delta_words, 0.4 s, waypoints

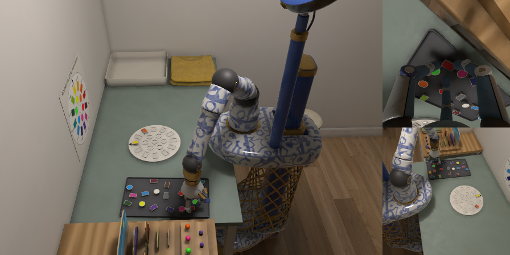R 2 1220 868, 0 100 -1, -99 0 -16, 31, tips 0 -23 146, 21 12 146, -20 12 146. Base. Camera 1262, 0 67 74, 100 0 0

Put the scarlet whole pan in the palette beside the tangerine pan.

R down 3 cw 1 open 2t500499501i500500501m498500501 B500500500
